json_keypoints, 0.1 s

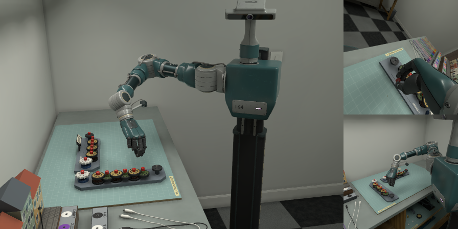R 293 -388 92, 0 0 -100, 56 83 0, 8, tips 15 36 124, 23 59 125, 6 58 125, -10 41 62, -21 39 56. Base. Camera 1489 213 702, -89 -34 -32, -35 94 -1
{"arm": {"points": [293.0, -388.0, 212.4, 285.4, -399.9, 92.4, 300.8, -376.9, 92.3], "thumb": [14.7, 35.8, 124.3], "index": [23.2, 59.4, 125.3], "middle": [5.7, 57.5, 125.2], "ring": [-10.2, 40.7, 61.7], "little": [-21.4, 39.4, 56.1]}, "base": [0.0, 0.0, 0.000]}

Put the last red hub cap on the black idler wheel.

{"arm": {"points": [306.3, -334.1, 213.0, 301.7, -343.3, 93.0, 311.0, -325.6, 93.0], "thumb": [14.6, 39.0, 123.3], "index": [22.9, 57.6, 124.8], "middle": [5.7, 55.1, 123.8], "ring": [-10.5, 41.1, 62.2], "little": [-21.0, 39.3, 56.1]}}
